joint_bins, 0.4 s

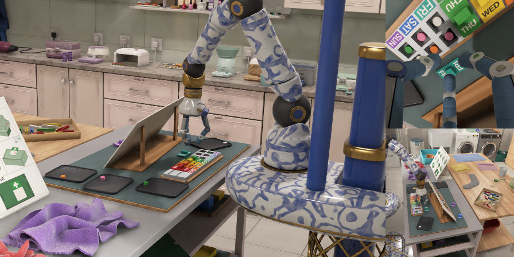R joints -35 23 -53 126 27 44 -57, 406 -63 79, -1 1 -100, 93 35 -1, 26, tips 0 -21 146, 18 11 147, -18 10 146. Torso joints 483. Base. Camera -315 1576 608, 39 -88 -26, -91 -41 4

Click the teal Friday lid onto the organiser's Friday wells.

173 137 164 105 119 133 28 49 128 128 128 128 128 128 128 128 128 128 128 128 128
